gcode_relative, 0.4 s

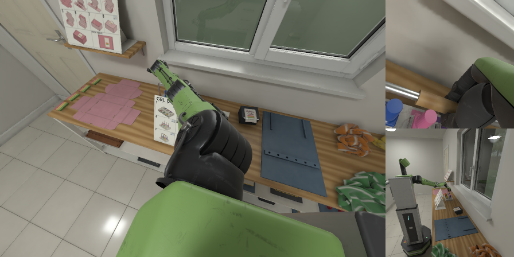R 432 -729 924, -1 0 -100, -22 -98 0, 0, tips 15 40 123, 22 50 125, 5 46 123, -10 43 56. Base. Head -72 56. Camera 72 -68 1506, 17 -53 -83, -95 -31 0

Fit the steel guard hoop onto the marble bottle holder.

G91 G1 X-0.3 Y1.6 Z-9.8 A-0.5 B-0.8 C-0.4 S0.0
